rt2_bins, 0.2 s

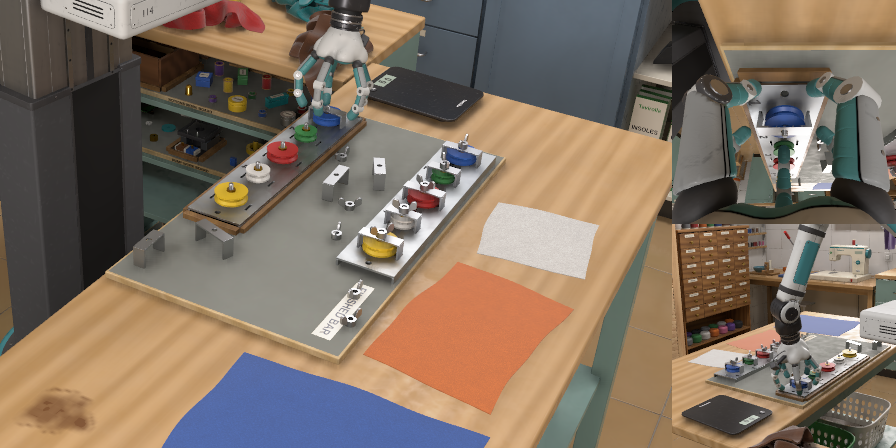R 371 233 55, 5 -27 -96, 69 -69 23, 91, tips 0 -54 147, 51 -17 146, 31 43 146, -31 43 147, -51 -17 146. Camera 1429 -1388 997, -45 72 -53, 82 57 7

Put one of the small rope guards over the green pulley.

0 128 128 133 128 128 128 108 128 128 128 128 128 128 128 128 128 128 128 128 128 128 128
